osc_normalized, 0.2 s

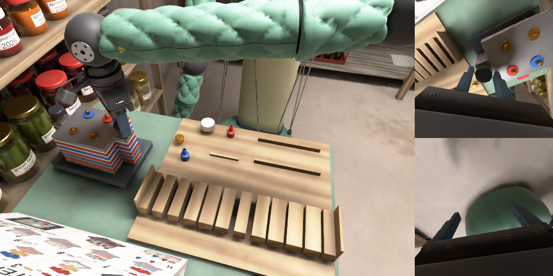R 267 -297 198, -36 34 -87, -87 -46 18, 110. L 776 -193 995, 0 0 -100, -55 -84 0, 44. Base. Camera 1115 158 1441, -62 -25 -74, -37 93 -1

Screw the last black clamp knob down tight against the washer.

[0.000, 0.000, 0.000, 0.000, 0.000, 0.000, -1.00, 0.000, -0.003, 0.002, 0.002, 0.001, -0.027, 0.93, 0.000, 0.000, 0.000]
